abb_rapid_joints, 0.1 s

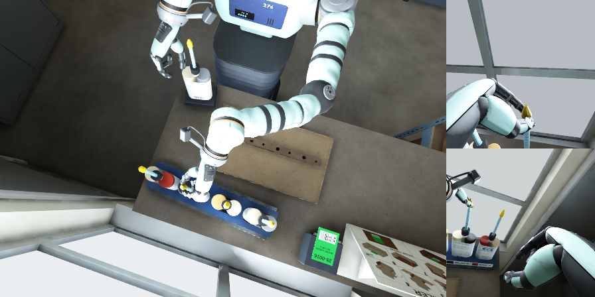R joints 138 67 -83 110 133 -115 148, 456 -122 481, 16 24 -96, 83 -56 0, 14, tips 13 20 105, 13 58 105, 5 36 62. L joints 98 26 -48 60 70 -83 119, 711 -19 390, 32 -59 -74, -87 -49 0, 4, tips 14 -29 104, 13 -52 105, 6 -38 52. Torso joints 230. Base. Camera 721 90 1061, -20 -7 -98, -31 95 0
T_ROB_R: MoveAbsJ [137.6,67.1,-82.6,110.2,133.0,-115.5,148.4], vmax, fine, tool0;
T_ROB_R: g_MoveTo 14.3;
T_ROB_R: Set_thumb [13.1,20.2,104.7];
T_ROB_R: Set_index [12.6,58.1,105.0];
T_ROB_R: Set_middle [5.3,36.1,62.4];
T_ROB_L: MoveAbsJ [98.4,26.0,-47.8,59.9,69.7,-83.0,118.9], vmax, fine, tool0;
T_ROB_L: g_MoveTo 3.6;
T_ROB_L: Set_thumb [13.7,-28.5,103.8];
T_ROB_L: Set_index [13.2,-51.5,104.8];
T_ROB_L: Set_middle [5.8,-37.8,52.5];
Set_torso [229.5];
Set_base [0.0,0.0,0.0];

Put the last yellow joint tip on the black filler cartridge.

T_ROB_R: MoveAbsJ [137.5,67.1,-82.6,110.1,132.9,-115.5,148.3], vmax, fine, tool0;
T_ROB_R: g_MoveTo 14.6;
T_ROB_R: Set_thumb [13.2,20.2,104.7];
T_ROB_R: Set_index [12.5,57.8,105.0];
T_ROB_R: Set_middle [5.2,36.7,62.2];
T_ROB_L: MoveAbsJ [98.0,25.9,-48.0,60.0,69.4,-82.6,119.0], vmax, fine, tool0;
T_ROB_L: g_MoveTo 0.0;
T_ROB_L: Set_thumb [14.0,-38.6,100.4];
T_ROB_L: Set_index [15.2,-41.7,101.1];
T_ROB_L: Set_middle [5.7,-37.3,53.1];
